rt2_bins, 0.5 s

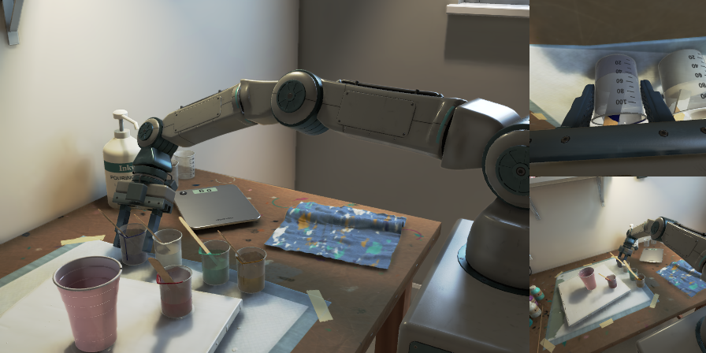R 740 53 36, -12 59 -79, -98 -19 1, 53. Camera 36 798 562, 45 -82 -36, -88 -48 0

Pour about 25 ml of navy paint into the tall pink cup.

0 128 128 127 128 128 128 139
